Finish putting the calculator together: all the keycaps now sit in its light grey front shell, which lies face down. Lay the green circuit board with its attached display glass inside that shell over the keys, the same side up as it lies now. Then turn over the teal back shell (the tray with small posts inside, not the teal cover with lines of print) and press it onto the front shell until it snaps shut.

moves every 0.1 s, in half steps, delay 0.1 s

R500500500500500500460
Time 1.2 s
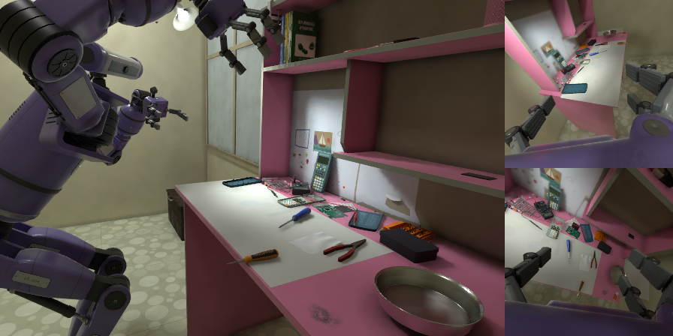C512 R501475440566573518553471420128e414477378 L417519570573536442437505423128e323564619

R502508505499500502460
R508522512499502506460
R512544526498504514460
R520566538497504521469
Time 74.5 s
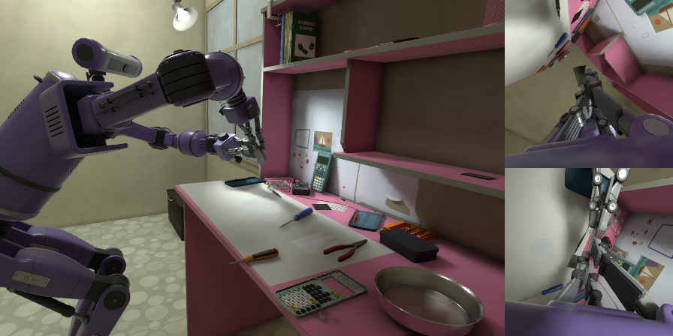C512 R502534512539587531568450554004e465488409 L495542528560495420568450554000e386545620

hold
hold
R498496499
R495490496502504501500
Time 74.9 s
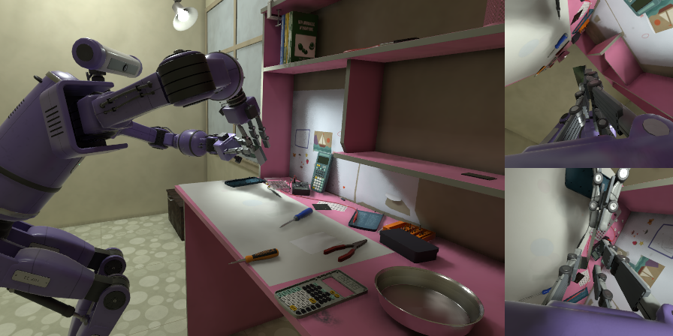C512 R502534512539587531568450554030e465488409 L495542528560495420568450554000e386544621

R492482494505508504500
R489474490506512505500
R489472490510520507500 L500500500503500497500
R488476492513530510500 L500500500506500492500
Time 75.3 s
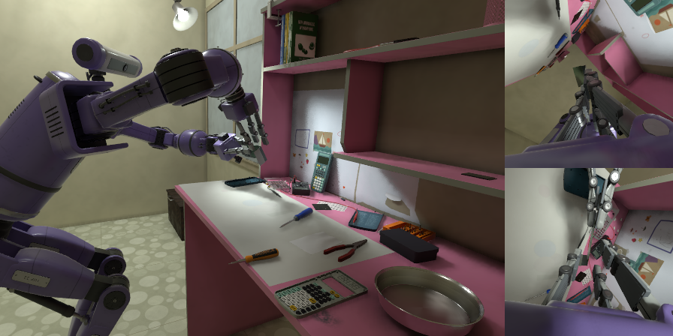C512 R501531511539587531571450550030e464487408 L495542528560495420568450554000e386544621

R492484494517542515510 L500500500511498485500
R496492498523552517500 L500500500518498475500
R497498501524558520500 L500500500523498469500
R497500503526560521500 L500500500526498468500
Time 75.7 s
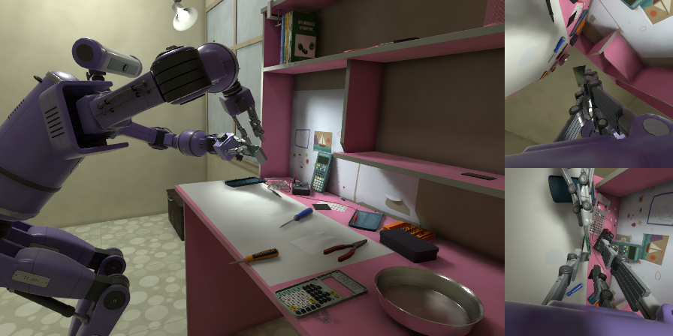C512 R499526509540586531587454517030e463487407 L495541528560495420560438549000e385545620

R498500504527560522500e498494499 L500500500526498468500
R499500502527562522500 L500500500524498467500
R500498500528562520500 L500500500524498467500
R499500502527562519500 L500500500525498465500
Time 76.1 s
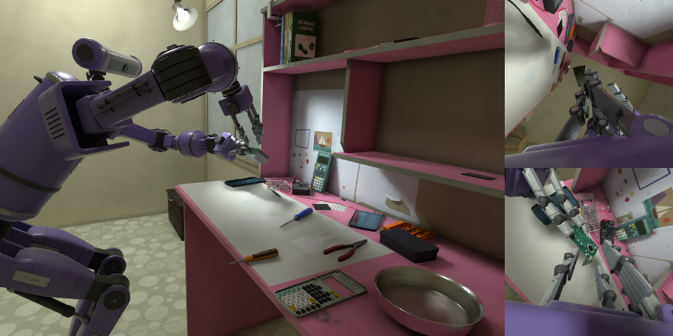C512 R498526509540587530589471466040e463486408 L495541528560495420541416536000e385548620

R497500501526562521500 L499502497525498465500
R497500501527560522500 L500500500524498467500
R499500502528560520532 L500498500526498468500
R499500502527562519500e500492504 L500500500526498468500
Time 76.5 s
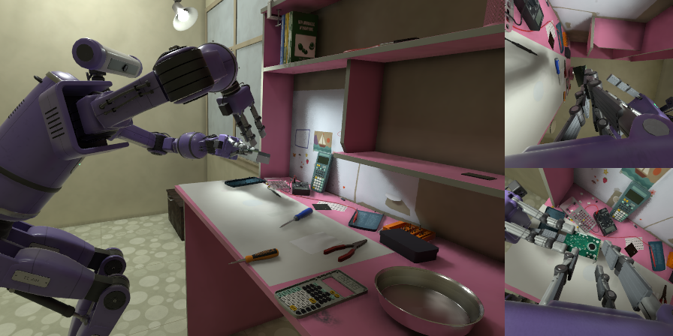C512 R498526510540587529565495425040e464486409 L495542528560495420516403518000e384551618

R497500503527562519500 L500502500524498467500
R497498503528562520500 L500500500524498467500
R497500501528562520500 L500498500524498467500
R499500502527562517500 L500500500525498465500
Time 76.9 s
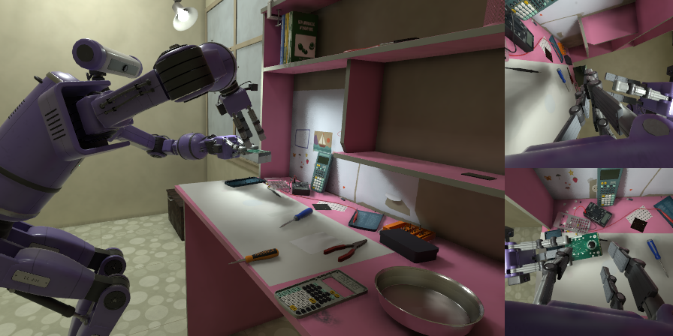C512 R497526510541587528522520405072e464486410 L495542528560495420491400499000e384554617

R498500504527560517500 L500500500524498467500
R498502504527558519500 L500500500523498469500
R502506501525554518500 L500500500521498474500
R505512503524550515500e501498503 L500500500515500483500
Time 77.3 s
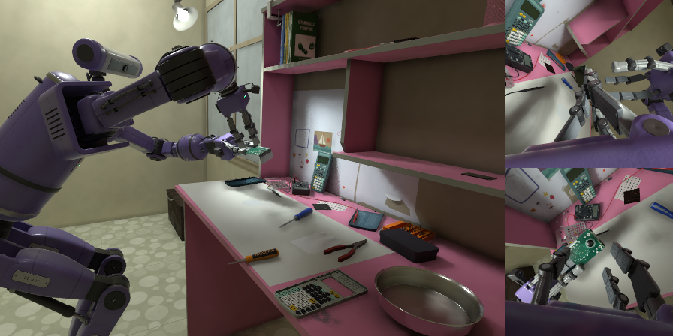C512 R497526511542587527474540412072e465486411 L495542528560495420466408480000e384558615

R506514505523546513500 L500500500508500488500
R508516506521540512500 L500500500
R506516505515532511500
R505510503510524507500
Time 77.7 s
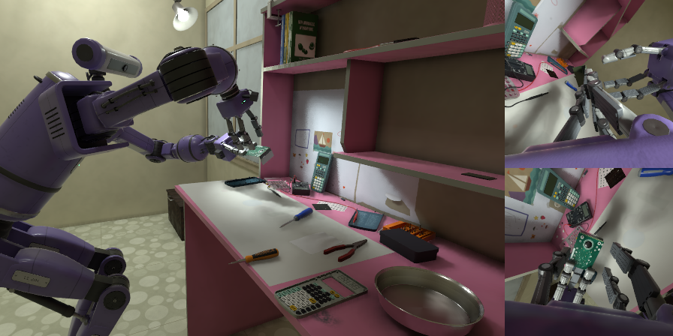C512 R498529512542586527441549436072e466486411 L495542528560495420457414473000e384560614

R504506502507514503500
hold
R500500500
hold
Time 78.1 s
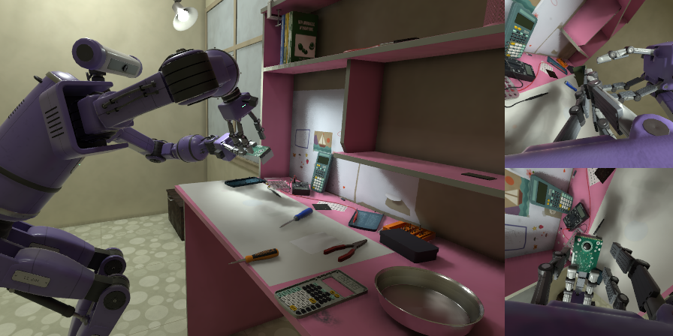C512 R499531512542586527432550446072e466487412 L495542528560495420458413473000e384559614

hold
R501502503500500500496
R505506504500498500500
R509512509
R510516511500498500500
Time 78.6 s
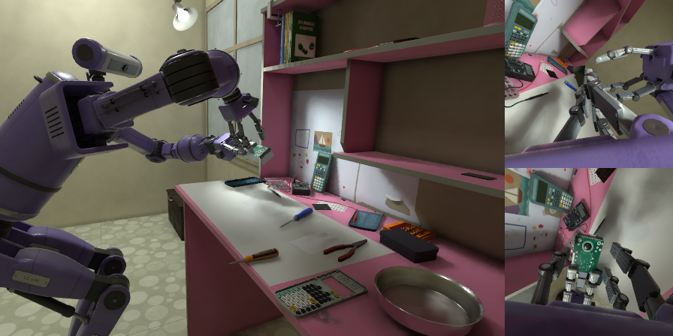C512 R500532513542586527433550446072e466487412 L495542528560495420458413473000e384559614

R509516509
R508514506
R506514505
R505512504
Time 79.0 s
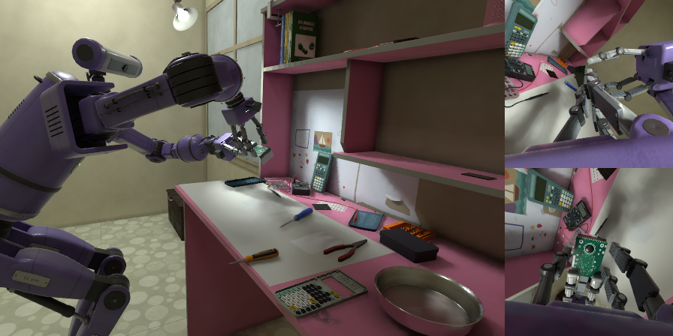C512 R502535515542587528433550445068e468488414 L495542528560495420458413473000e384559614

R505508503
R504504502
hold
R500502500
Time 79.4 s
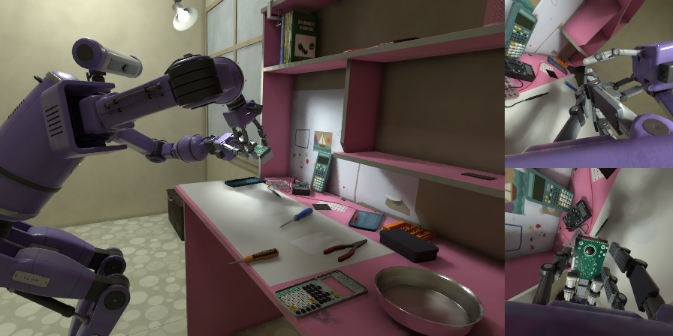C512 R503537515542586528433550445068e468489414 L495542528560495420458413473000e384559614

R500502500500498500495
hold
hold
hold
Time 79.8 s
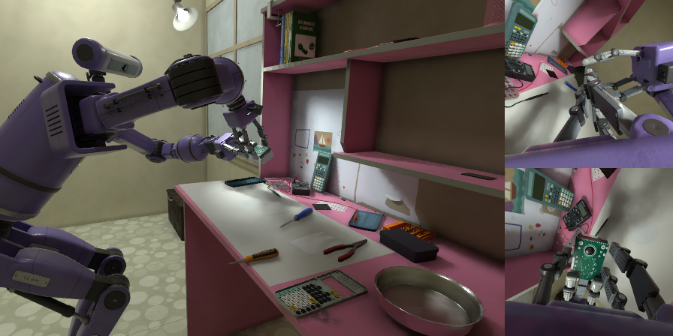C512 R503537515542586528434550444067e468489414 L495542528560495420458413473000e384559614

hold
hold
R500500500500500500493
hold
hold
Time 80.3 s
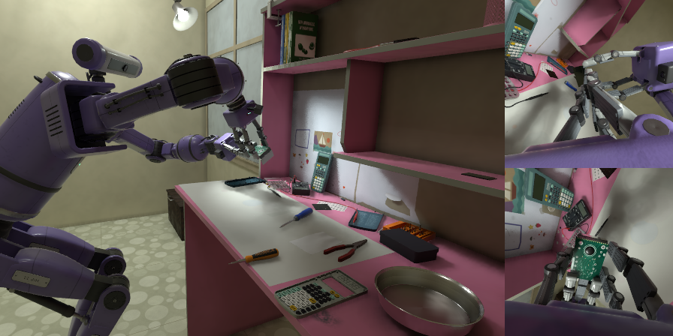C512 R503537515542586528434550444061e468489414 L495542528560495420458413473000e384559614

hold
R500500500500500500496
hold
hold
L500500500500500500511
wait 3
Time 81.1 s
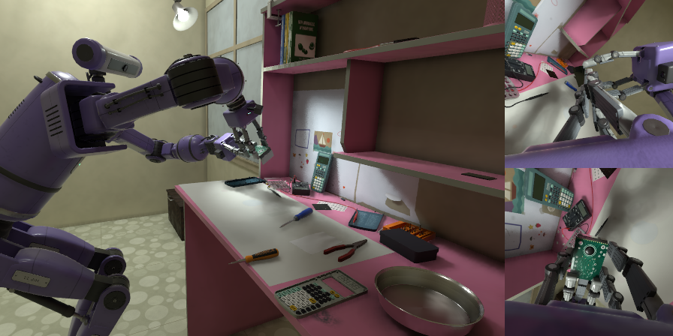C512 R503537515542586528434550444059e468489414 L495542528560495420458413473001e384559614

hold
hold
R502500496 L499500502
R506498492 L496500505
R512498484 L490500511
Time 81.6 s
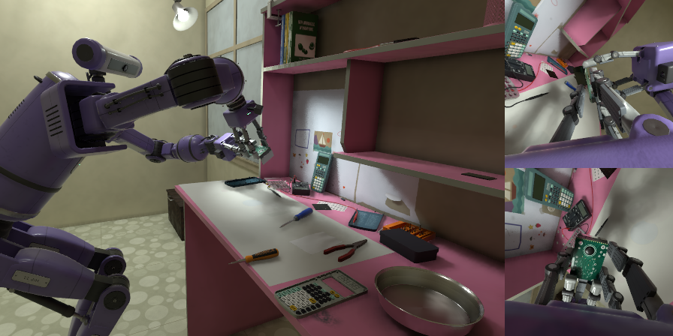C512 R503537515542586528434550444059e468489414 L495542528560495420458413473017e383559614

R518500471 L487502518
R521502455496494500500 L484502521
R521504437489488499500 L483502523
R519506421483482499500 L486500520
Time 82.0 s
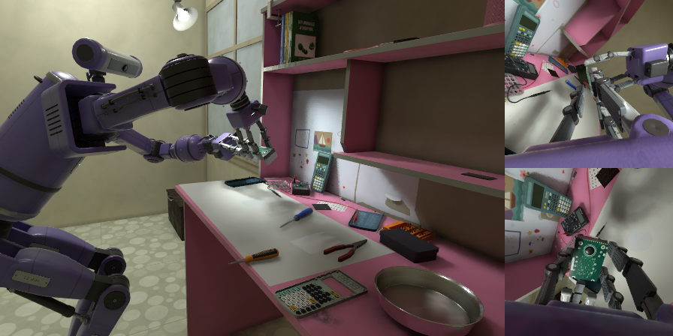C512 R507537509541587528435549442059e465490409 L492542531560495420458413473017e380560616

R517508411477478498500 L490500513
R516510404475476497500 L495500506
R515512401475474497500
R515512401474474499500 L500500500
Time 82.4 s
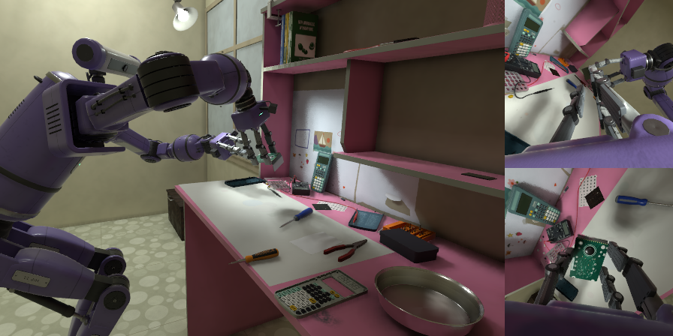C512 R510539489539590520446540425059e457490398 L490542535560495420458413473017e376560617

R514510403474474499500
R514512403475474497500
R515512401475474497500
R515510401474476499500
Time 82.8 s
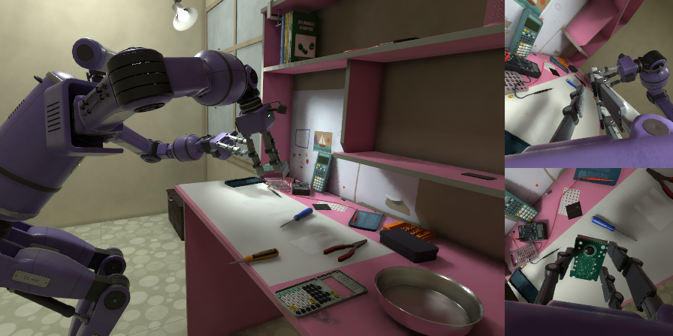C512 R514542467537592510464524410059e447490389 L490542535560495420458413473017e376560617

R516510404476476500500e464506472
R518512405478474501500
R520512404481472502500
R520514404485472508500
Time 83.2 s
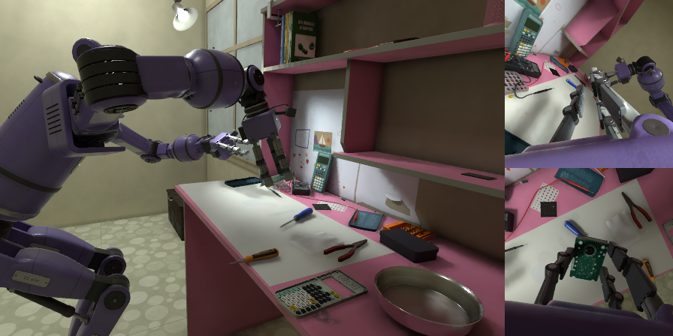C512 R517544446536593501483508402059e438491383 L490542535560495420458413473017e376560617

R524514405490474513500
R526516406493474515500
R526516406493472515500e499506497
R524516405493472515500e508508502
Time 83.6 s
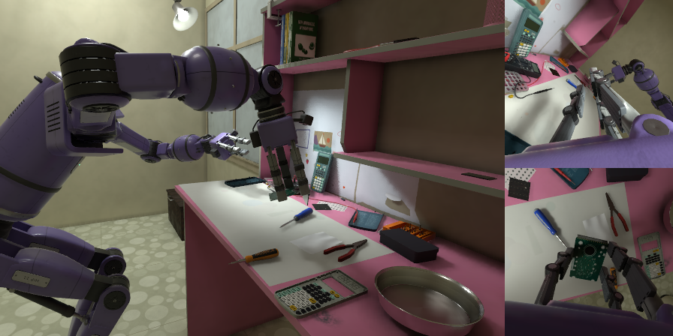C512 R522547424527596500504499400059e434491380 L490542535560495420458413473017e376560617

R526514406493472515500e516506508
R526516406491472515500
R526516406491472515500
R525516408491474514500
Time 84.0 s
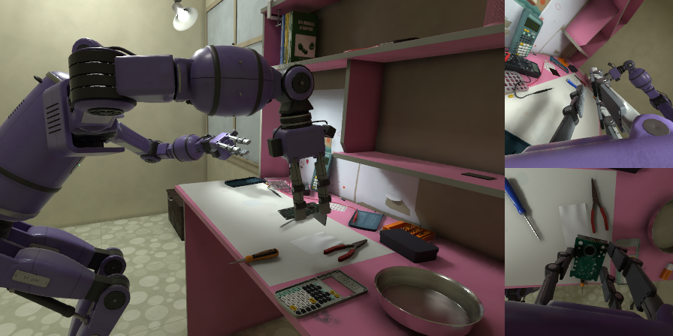C512 R527550406517599501524497403059e437492382 L490542535560495420458413473017e376560617

R524516414494476513500
R521516426495480511500
R517518440497486507500
R514520451497490505500
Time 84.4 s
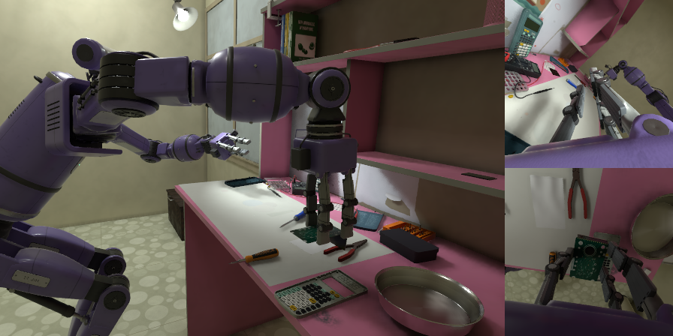C512 R533554386505600500542498409059e446493387 L490542535560495420458413473017e376560617

R512520459498494504500
R512516470498496504500
R508512477499496502500
R504506486499498502500
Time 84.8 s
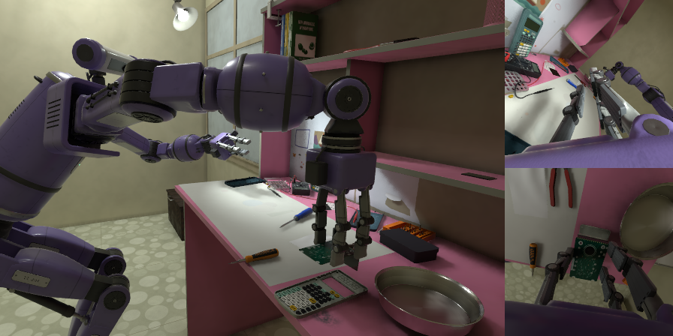C512 R536559375501600500549499413059e453495393 L490542535560495420458413473017e376560617

hold
R500500500
hold
hold
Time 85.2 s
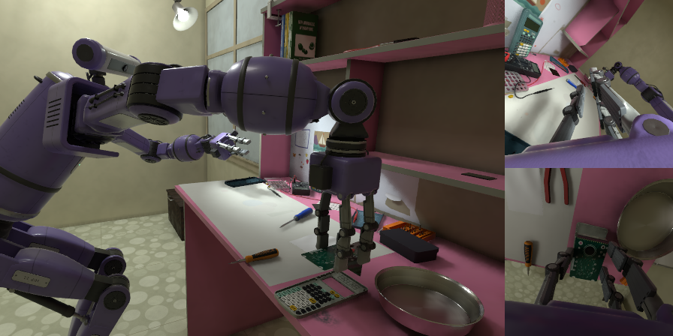C512 R536560373500600499550499413059e455496394 L490542535560495420458413473017e376560617

R500506500
R502514501
R502524501
R501528503
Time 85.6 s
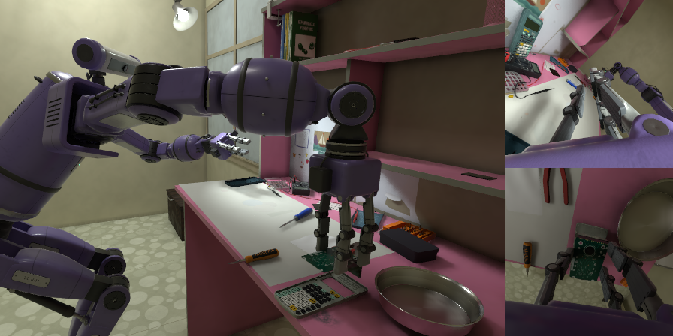C512 R536560373500600499550499413059e455496394 L490542535560495420458413473017e376560617

R501522503503500499500
R500516500
R498510499
R495506497
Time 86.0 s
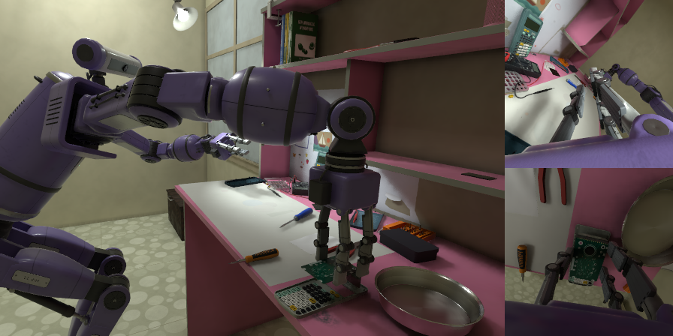C512 R537566373500600500549500413059e455498394 L490542535560495420458413473017e376560617

R492504494
R492504494
R491502496
R489502495
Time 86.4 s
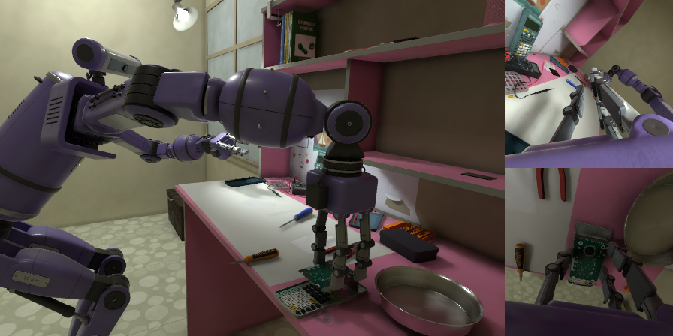C512 R535567373500600500550500413059e454497393 L490542535560495420458413473017e376560617

R490502493
R490504493
R491504496
R493502497
